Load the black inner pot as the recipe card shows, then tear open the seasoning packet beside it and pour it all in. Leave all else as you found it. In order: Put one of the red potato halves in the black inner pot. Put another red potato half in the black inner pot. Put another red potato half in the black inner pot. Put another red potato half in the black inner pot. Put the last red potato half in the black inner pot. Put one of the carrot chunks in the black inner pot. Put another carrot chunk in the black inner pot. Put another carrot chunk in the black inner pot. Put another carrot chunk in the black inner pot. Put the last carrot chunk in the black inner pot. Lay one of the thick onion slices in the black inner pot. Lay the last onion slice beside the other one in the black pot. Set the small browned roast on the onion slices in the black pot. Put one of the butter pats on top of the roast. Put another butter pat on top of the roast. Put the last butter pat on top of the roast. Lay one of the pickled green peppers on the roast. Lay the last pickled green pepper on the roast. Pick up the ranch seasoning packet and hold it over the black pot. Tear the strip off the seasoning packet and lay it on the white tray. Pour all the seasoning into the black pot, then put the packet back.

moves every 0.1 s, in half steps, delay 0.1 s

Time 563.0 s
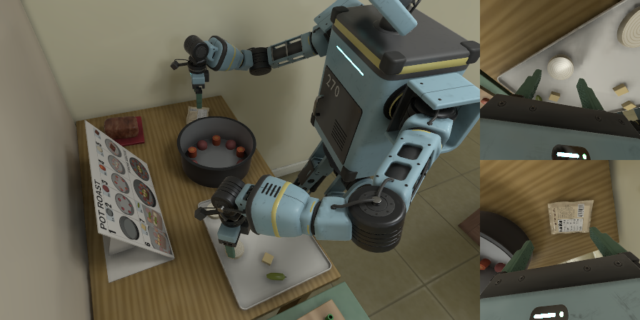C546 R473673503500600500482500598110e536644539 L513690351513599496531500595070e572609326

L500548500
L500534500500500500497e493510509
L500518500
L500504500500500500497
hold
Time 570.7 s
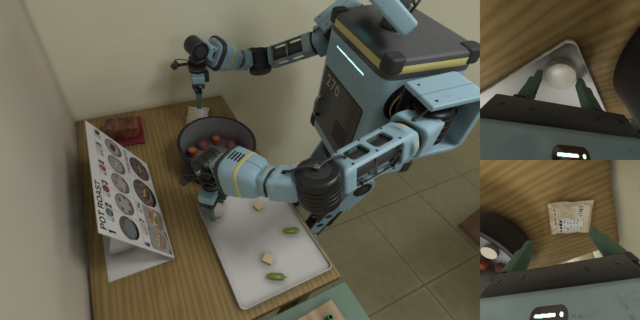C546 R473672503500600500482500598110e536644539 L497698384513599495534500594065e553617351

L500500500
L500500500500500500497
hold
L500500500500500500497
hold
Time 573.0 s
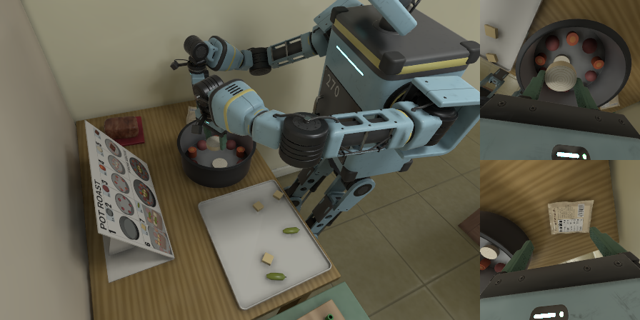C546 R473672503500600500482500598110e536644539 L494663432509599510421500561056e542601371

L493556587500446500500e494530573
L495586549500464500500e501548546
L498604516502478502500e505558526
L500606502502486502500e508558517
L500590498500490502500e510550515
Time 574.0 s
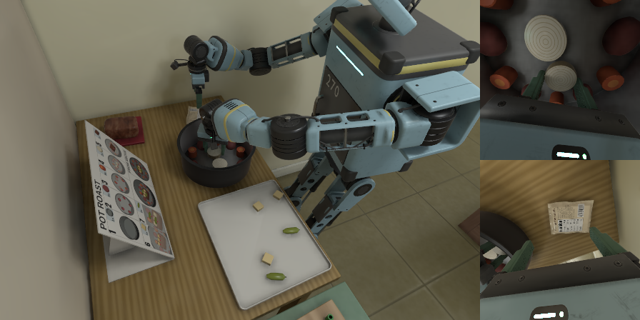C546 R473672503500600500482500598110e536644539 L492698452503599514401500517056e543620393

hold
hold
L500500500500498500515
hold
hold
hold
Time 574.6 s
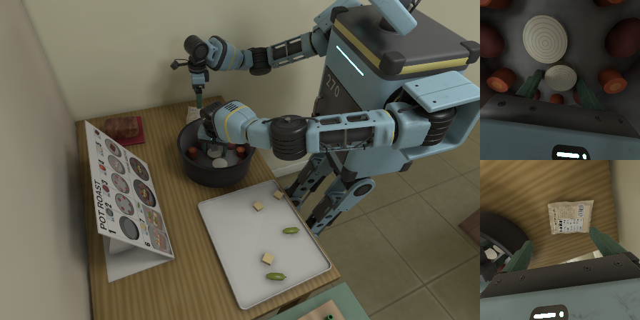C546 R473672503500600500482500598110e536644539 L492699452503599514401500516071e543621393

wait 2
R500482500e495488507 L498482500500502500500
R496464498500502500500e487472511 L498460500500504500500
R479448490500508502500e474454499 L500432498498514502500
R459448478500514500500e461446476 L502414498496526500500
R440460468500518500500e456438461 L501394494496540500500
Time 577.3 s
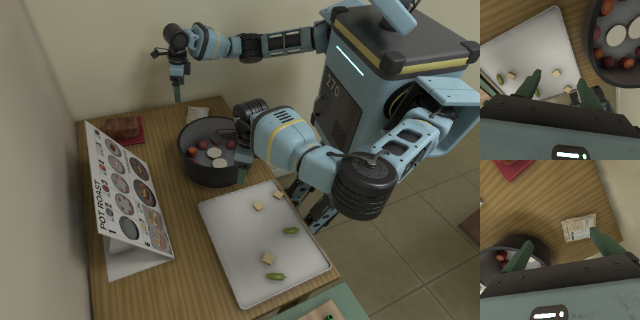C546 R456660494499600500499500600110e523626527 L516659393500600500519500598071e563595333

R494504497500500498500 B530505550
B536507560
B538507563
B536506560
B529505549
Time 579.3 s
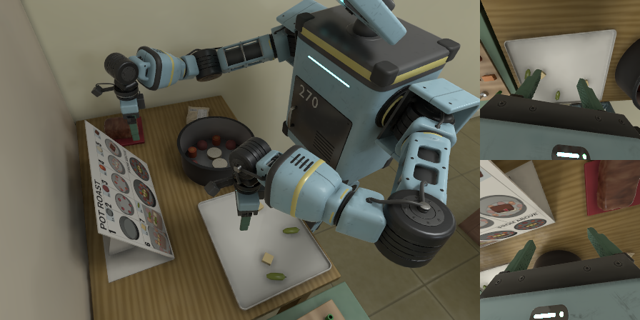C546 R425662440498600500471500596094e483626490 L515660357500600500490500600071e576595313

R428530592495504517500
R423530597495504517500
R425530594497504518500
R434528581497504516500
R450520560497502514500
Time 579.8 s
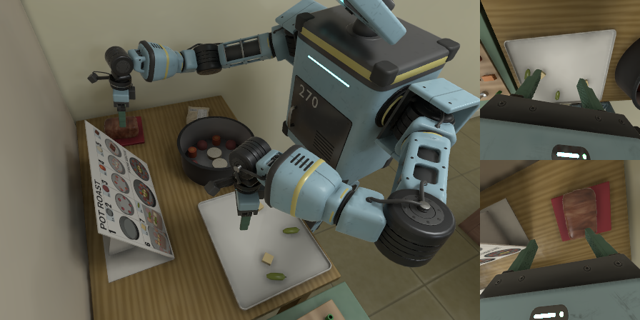C546 R407669464483599496474500597093e483627502 L515660357500600500490500600071e576595313

R468512539498500510500
R484506519
R493502507
hold
hold
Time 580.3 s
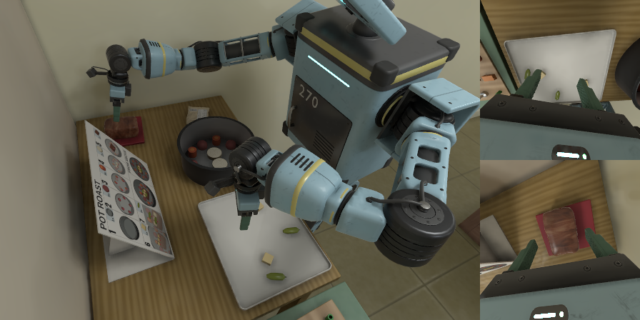C546 R399673474477597494475500597093e483626505 L515660357500600500490500600071e576595313

hold
R502516502500502500500
R502536502
R502552502
R502558500500500500496
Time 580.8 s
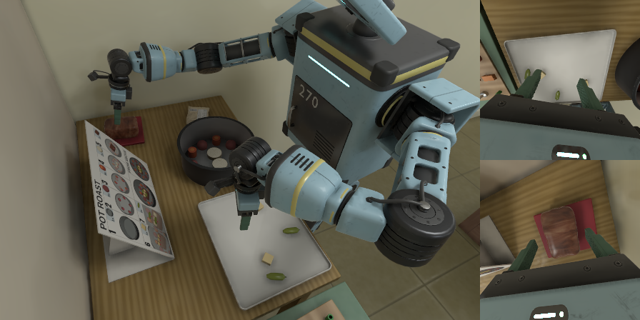C546 R399678474477597494476500597093e483627505 L515660357500600500490500600071e576595313

R500560500
R500558500500500500496
R500550500500500500496
R500538500500500500496
R500520500500500502496
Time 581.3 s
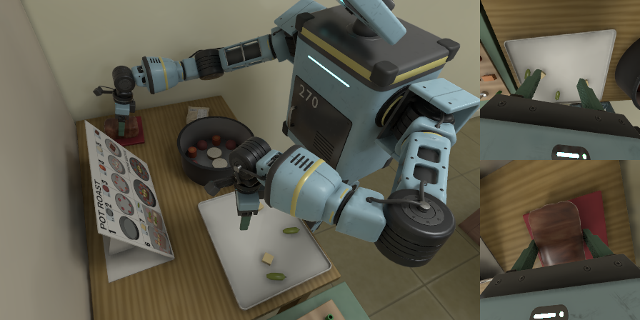C546 R399692474477597494476500597083e485631501 L515660357500600500490500600071e576595313

R500506500500500502496
R500500500500500500496
R500500500500500500496
hold
R500500500500500500496
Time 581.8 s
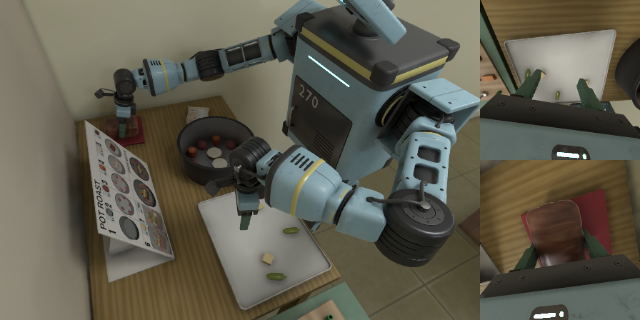C546 R399694474476597494475500597077e485632501 L515660357500600500490500600071e576595313

hold
R500500500500500500496
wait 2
R500480500500500500496
R500458500500498500500
R502424498500488500500
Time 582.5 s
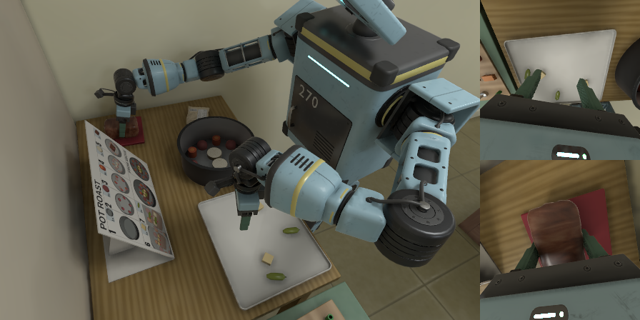C546 R399693474477597494476500597074e485633501 L515660357500600500490500600071e576595313

R514400492500474500500e495476540
R535394486500460500500e502482555
R559402479500450500500e509494561
R585426471500444500500e516508564
R605446463500442500500e521514563
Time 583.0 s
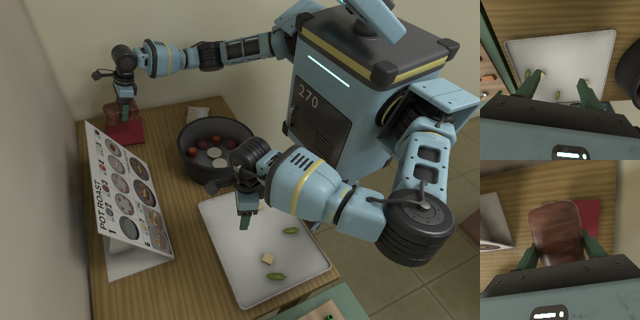C546 R404672472478597489455500589074e485629513 L514659357500600500490500600071e577595313

R618468459500442498500
R620482459500444498500
R622494460498446500500
R624498458498448500500
R624498458500450498500
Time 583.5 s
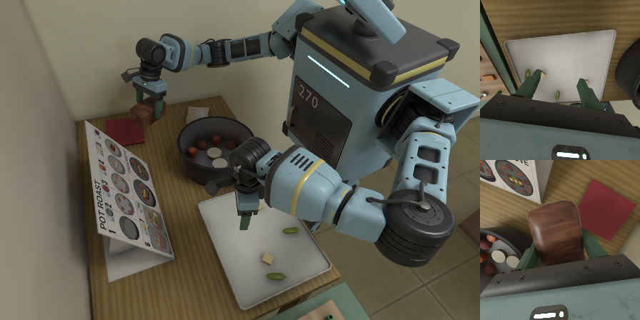C546 R432662462486597480416499555074e492634527 L515660357500600500490500600071e576595313

R623496460500450498500
R623498460500448498500
R624500458500448500500
R624502458500448500500
R622508460498448498500e499502494
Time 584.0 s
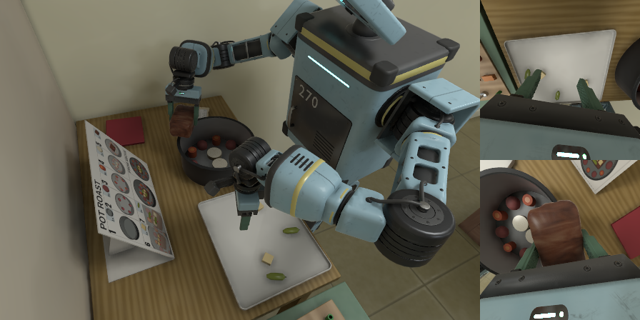C546 R468663451498597476400499506074e495638530 L515660357500600500490500600071e576595313

R608532465498452498500e501504496
R589556472500460498500e509520494
R561580481500470498500e519534497
R532588490498480500500
R513580498500488500500
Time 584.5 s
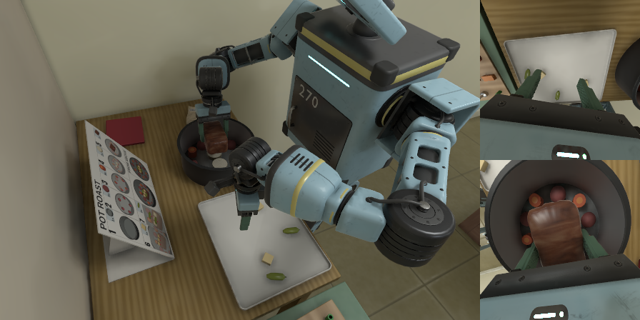C546 R494674443507597478405500468074e498642529 L515660357500600500490500600071e576595313

R504562501500494500500
R500544500
R500534500
R500518500
hold
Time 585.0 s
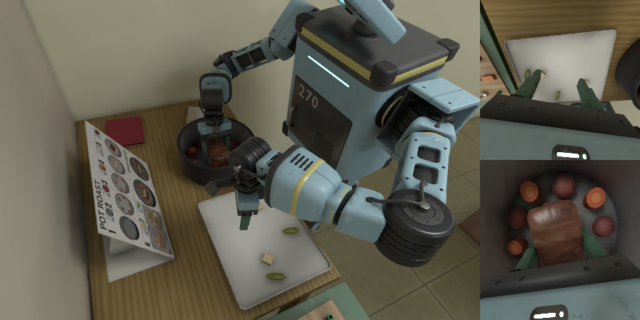C546 R495691442509597478407500462074e502648530 L515660357500600500490500600071e576595313

hold
R500502500500498500518
hold
hold
hold
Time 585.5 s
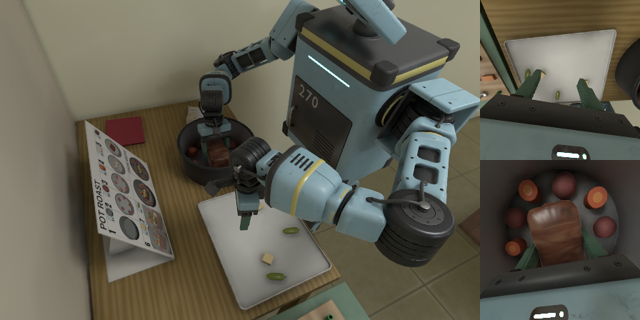C546 R495692442509597478408500462074e502648530 L515660357500600500490500600071e576595313

hold
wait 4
R500500500
hold
hold
R500480500500502500500
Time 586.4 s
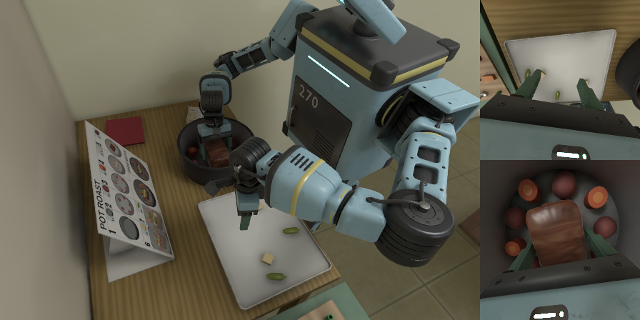C546 R495692442509597478408500461092e502648530 L515660357500600500490500600071e576595313

R500454500500508500500
R496422499502526500500
R492402500506548501500
R476396499508568500500e464470473
R457406502509580498500e453442479
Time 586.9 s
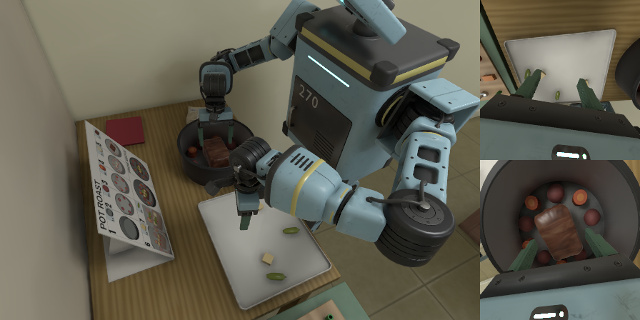C546 R494674442503598479401500486092e499645528 L515660357500600500490500600071e576595313

R434430504509584496500e454428487
R415454506507586493500e463436491
R401478508506586491500e474456487
R391492508506584491500e479464484
R387498507505584493500e481474472
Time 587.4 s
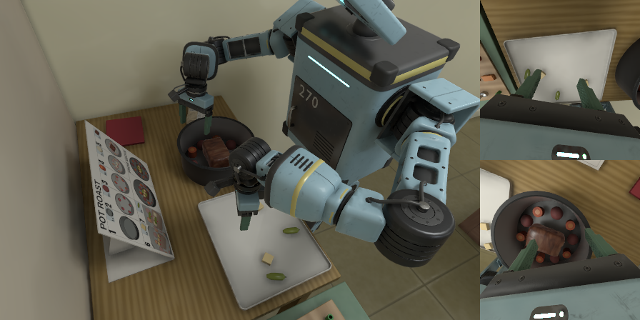C546 R476661444496599487416504554092e488630524 L515660357500600500490500600071e576595313

R387500507507584493500e483484462
R389502508508584491500
R391500506505582493500
R401500506505574495500
R418500505505564495500
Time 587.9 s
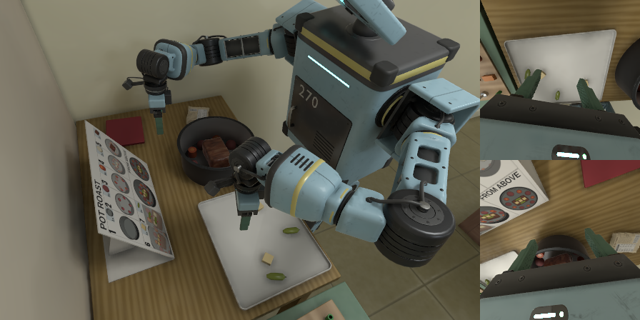C546 R443660446498600497486503599092e484625513 L515660357500600500490500600071e576595313

R440500503503546496500
R463502501502530498500
R482502501502514500500
hold
hold
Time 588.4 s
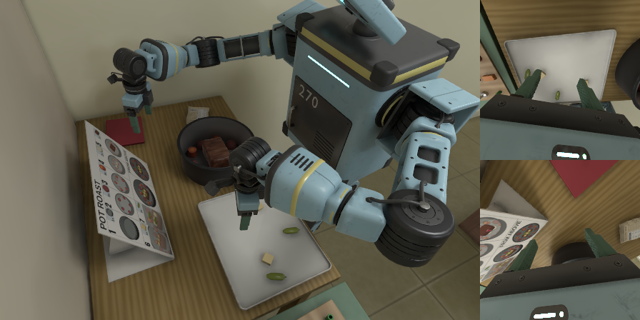C546 R432660446500600500517500598092e481622503 L515660357500600500490500600071e576595313

hold
B497500496
B490500484
B480500467
B470500451
B462500440
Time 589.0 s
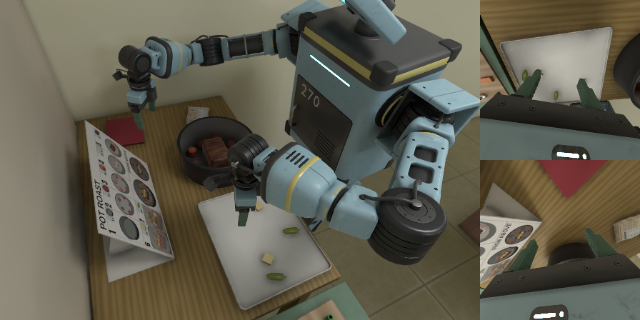C546 R435661455500600500521499598092e488622510 L514660362501600500495500600071e574595316

B459501434
B459501434
B463501440
B470501451
B479501465
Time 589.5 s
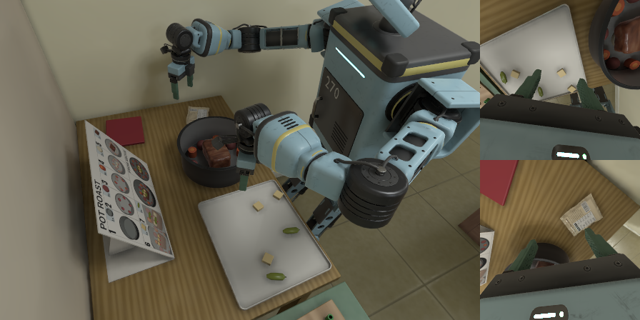C546 R463660499500600500543500590092e526622540 L518659391500600500518500598071e565595331

B489500483
hold
hold
hold
hold
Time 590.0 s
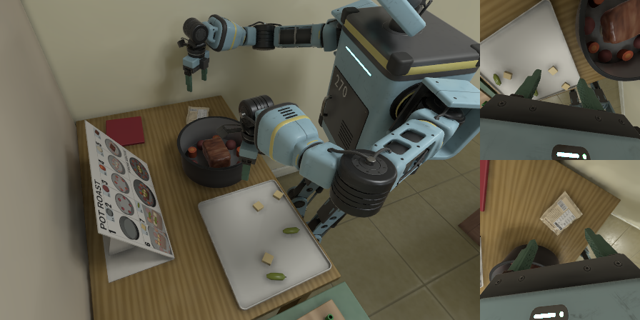C546 R471660510500600500549500587092e538622546 L519660398500600500525500597071e563595335

hold
hold
hold
L505510483500502498471
L514518461500504498500
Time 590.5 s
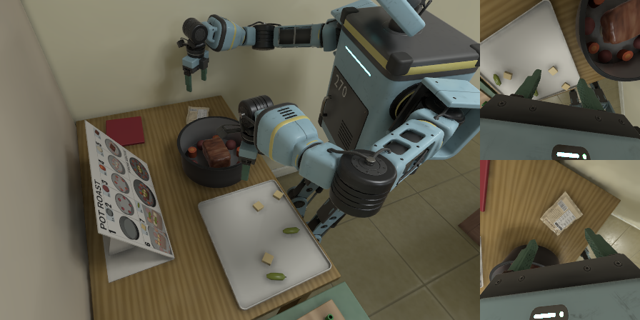C546 R471660510500600500549500587092e537622546 L519660398500600500525500597071e563595335

L522532434499506496500
L528542412497508494500
L534550397497510492500
L535552391496512490500e565514449
L537554387496512490500e565512453
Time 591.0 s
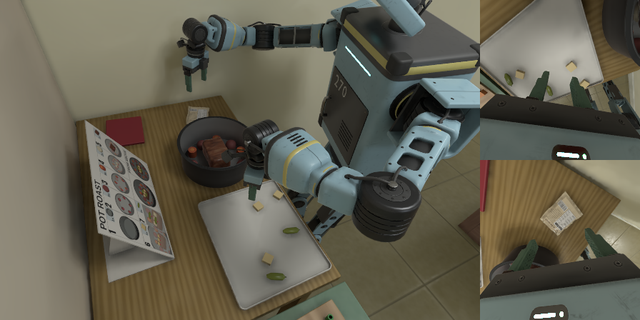C546 R471660510500600500549500587092e537622546 L526669379504600498531500595042e574600324

L537552387497512492500e564512457
L536552395497510492500e557514464
L530542410497508494500e545512477
L521532432497506494500
L515520457499504496500
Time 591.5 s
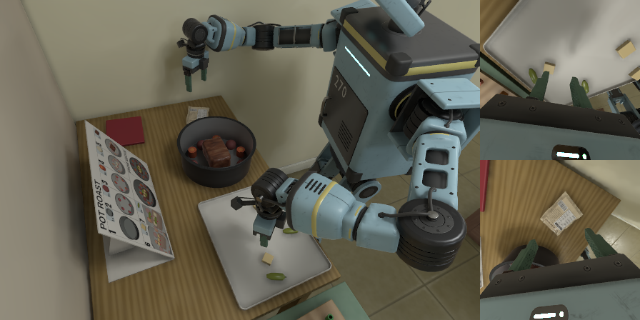C546 R471660510500600500549500587092e537622546 L535682351511599495540500592042e590603314

L509512478500502498500
L503504491
hold
hold
hold
L498516500500502500500
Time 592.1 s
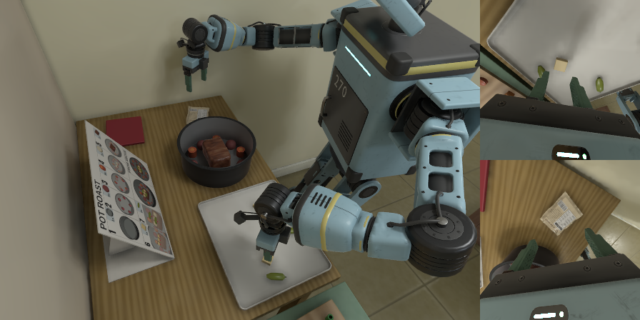C546 R471660510500600500549500587092e537622546 L537685345513599495542500591042e593604313

L498532502500504500497
L500546502500506500500
L500550500498504500496
L500546500
L498534500500500500497
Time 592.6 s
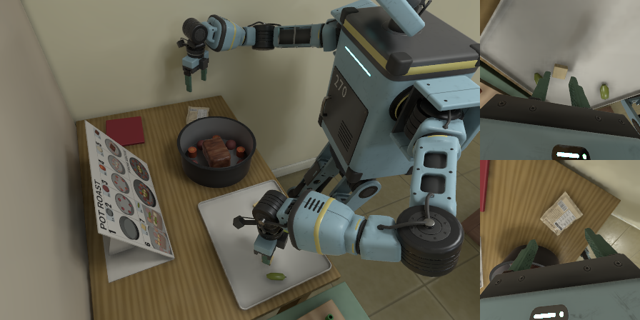C546 R471660510500600500549500587092e537622546 L537694345513599494545500589037e591607314

L500518502
L500506500500500502497
L500500500
L500500500500500500497
hold
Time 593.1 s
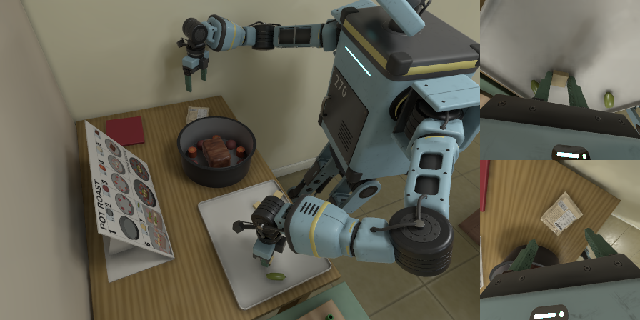C546 R471660510500600500549500587092e537622546 L537699345512599494545500589031e590609315

L500500500500500500497
hold
hold
hold
hold
L500480500
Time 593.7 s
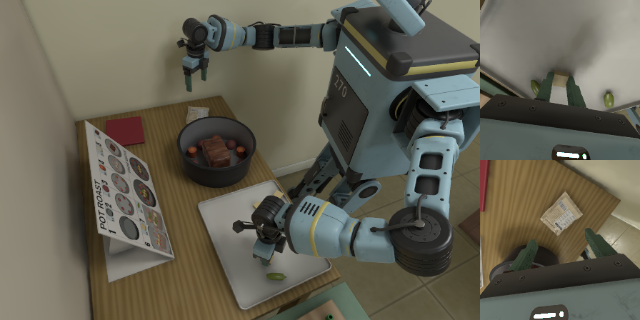C546 R471660510500600500549500587092e537622546 L537699345512599494545500589026e590609315

L500456500500502500500
L496426503500506500500e511466492
L494404513500510500500e507458493
L483396535500516500500
L475404561502522500500
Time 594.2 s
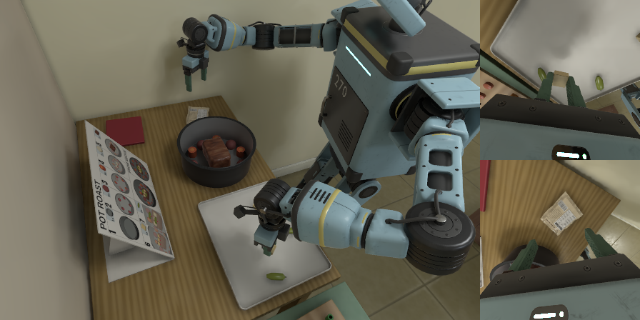C546 R471660510500600500549500587092e537621546 L536684346512599493549500587026e592603313

L461422585502524500500
L456448602502524502500
L451472613502522502500e416486558
L450488617502522502500e414490569
L450496619502522502500e415498576
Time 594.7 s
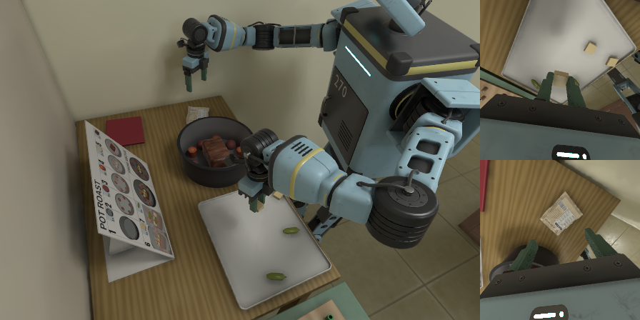C546 R471660510500600500549500587092e537622546 L525666372509599492567500574026e577598322

L452502619504520501500e420504582
L450502619505520503500e427504587
L448500618505520503500
L450500619503520504500
L450500619503520504500
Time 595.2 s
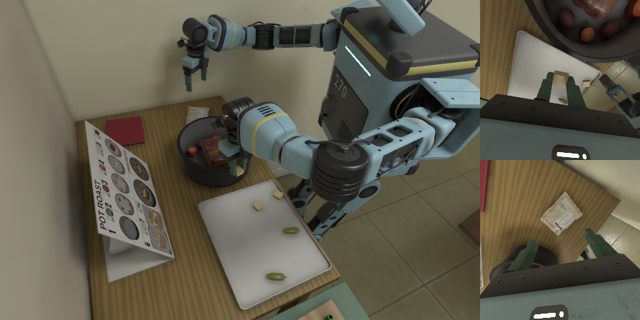C546 R471660510500600500549500587092e537622546 L513666401506600494579499561026e556598345

L450500617503520504500e455506611
L452502615502520502500e464506615
L455502609500520502500e472508618
L459504596498518500500e483510618
L470506566491514497500
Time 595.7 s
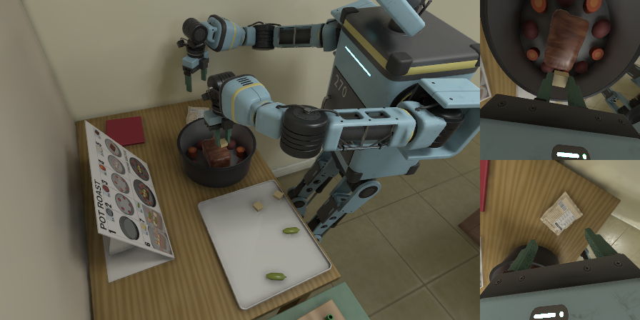C546 R471660510500600500549500587092e537622546 L500666432504600494589499545026e544600376

L484508537487510496500
L492506515
L495502505
hold
hold
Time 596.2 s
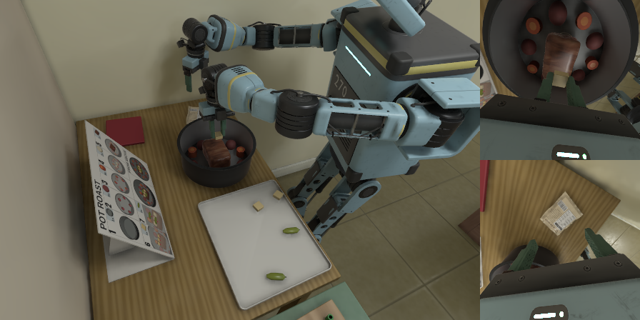C546 R471660510500600500549500587092e537622546 L495667443505599487592500538026e544602394

hold
L498518498
L497536496
L497548494
L495548497498498500500
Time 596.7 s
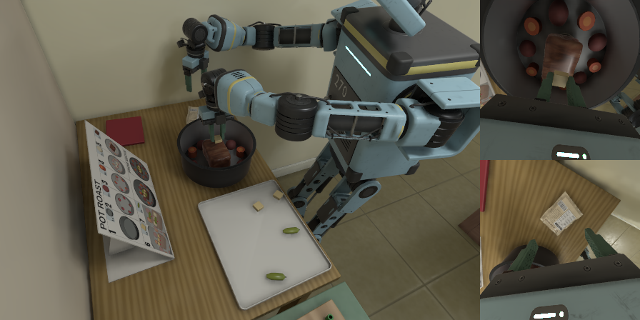C546 R471660510500600500549500587092e537622546 L495672442505599488592500538026e544604394

L498542498
L500534500500500500500
L500520498
hold
hold
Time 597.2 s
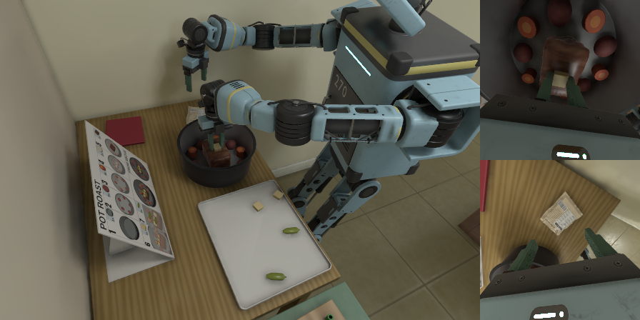C546 R471660510500600500549500587092e537622546 L494681442506599487592500539026e545610396

hold
L500500500500500500515
hold
hold
hold
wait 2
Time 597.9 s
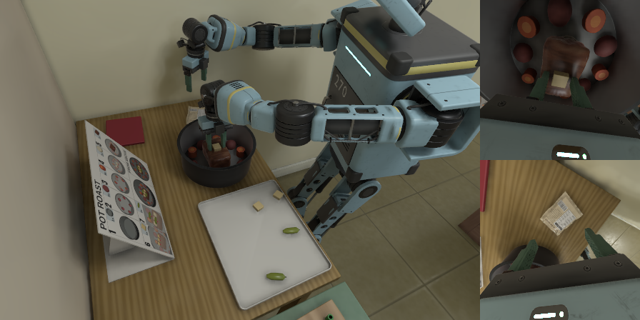C546 R471660510500600500549500587092e537622546 L494681442505599487592500539041e544610396

L500482500
L502462498502500500500
L510442486509496505500e492458440
L523438468517492507500e498452397
L543452440517490507500
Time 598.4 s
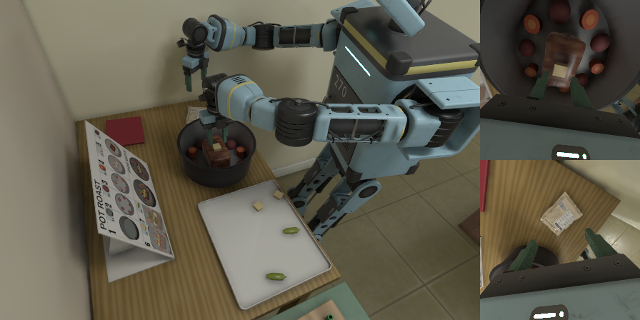C546 R471661510500600500549500587092e537622546 L496672440503600491591501540041e544606390

L560472419513488506500
L570492408509488503500
L572498403507488503500
L571506401507488503500e555496378
L572516403507488503500e565500386
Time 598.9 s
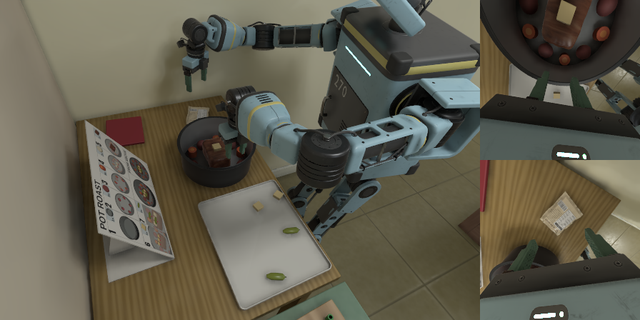C546 R471660510500600500549500587092e537622546 L512667418498600502587501550041e551600355

L570532406509486503500e572512393
L567544412509486503500e578520404
L557556426509488503500
L543560442507490505500
L528556463505492503500
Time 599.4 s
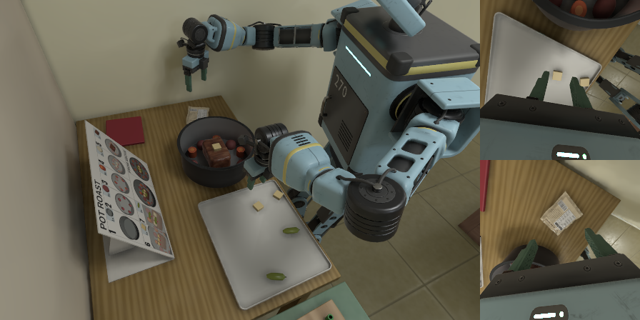C546 R471660510500600500549500587092e537622546 L529678395493599509580500560041e570604328

L515540479504494501500
L507522491
L501510496
hold
L500500500
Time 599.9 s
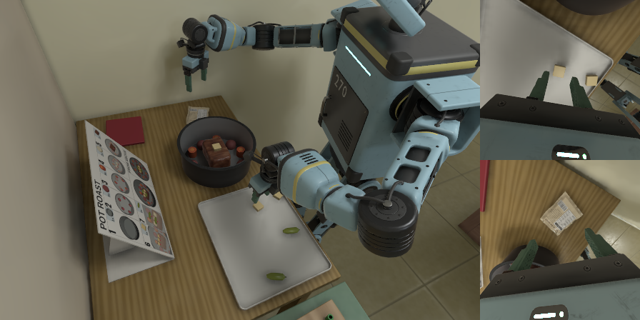C546 R471660510500600500549500587092e537622546 L532685391492599511578500562041e576608323

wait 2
L500514500
L502532500500500502497
L502548500
L502552500500500500497
L500546500e491516509
